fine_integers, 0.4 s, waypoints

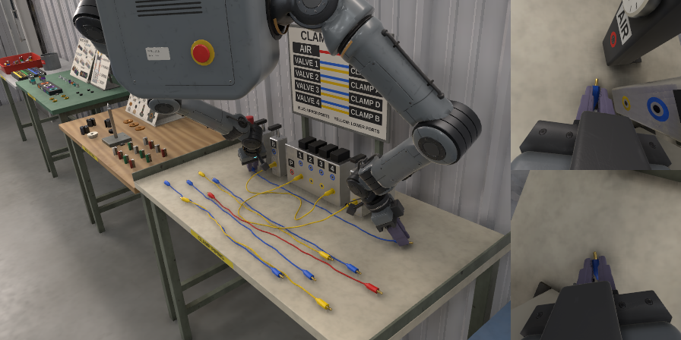R 237 -413 21, 9 -50 -86, -99 0 -10, 13. L 604 159 21, 51 27 -81, 59 -80 10, 13. Base. Camera -850 -446 774, 83 34 -44, 33 -94 -9
23739,-41348,2132,19406,-19849,6272,1293,60411,15941,2130,-27458,-9542,-9178,1280,0,0,0

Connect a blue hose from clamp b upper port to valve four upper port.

23174,-38110,7141,21180,-18197,6512,0,59219,16300,4733,-28762,-6594,-9253,0,18,-11,-1
